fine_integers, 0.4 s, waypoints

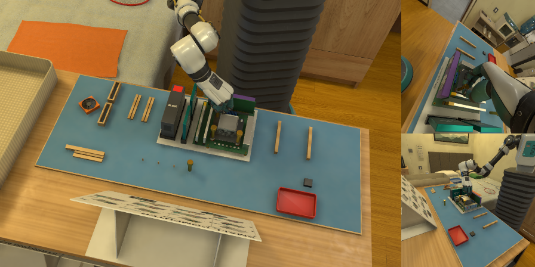R 455 -290 97, 0 0 -100, 53 85 0, 8, tips 14 35 124, 24 58 125, 6 58 125, -10 40 61, -21 40 55. Base. Camera 1211 -505 1113, -54 12 -83, 15 99 5
45486,-28990,9734,8728,30150,-5,839,1410,3471,12408,2426,5836,12533,572,5784,12466,-964,3983,6137,-2066,3967,5534,0,0,0

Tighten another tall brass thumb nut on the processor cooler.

45481,-28834,9774,17426,26056,10,0,1808,5786,11493,2128,4642,12035,538,4828,12047,-959,4072,5712,-2089,4024,5301,-3,-2,-3
